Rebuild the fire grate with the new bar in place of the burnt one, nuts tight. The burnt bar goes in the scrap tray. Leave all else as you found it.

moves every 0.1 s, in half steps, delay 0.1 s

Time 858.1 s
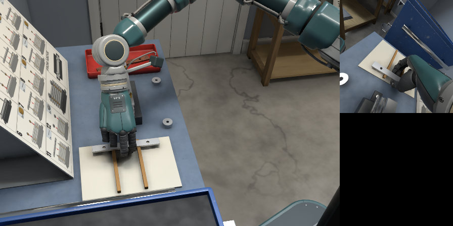C546 R483691411500600499521499402018t515530624i524562626m506563625r490540566l479539560e533617484

Rt500504500i500494500m500495500
Rt500499500i500499499
Rt501504499i499496499m500499499
Rt501512497i499494498m500497498r500501498l500500498
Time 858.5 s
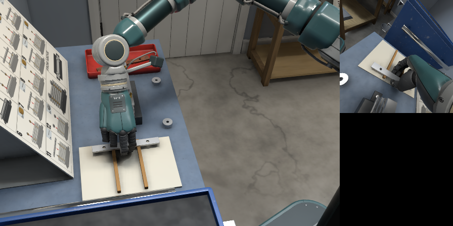C546 R483691411500600499521499402016t515529625i524560626m506560626r490540566l479539560e533617484

Rt502519494i498491497m500495497r500500497l501500497
Rt502519494m500493497
Ri498490497m500492497r500500497l501501497
Rr500500497
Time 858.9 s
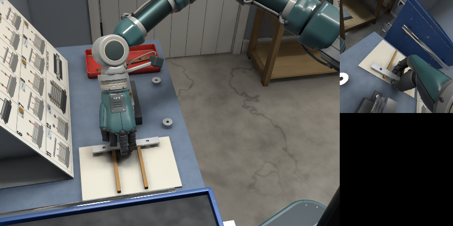C546 R483692411500600499521499402013t515532624i523559626m506560625r490540563l479539557e533617484

Rl500500498
R503484500r500500497l500500498
R503460500
R503432500r500501497l500501498
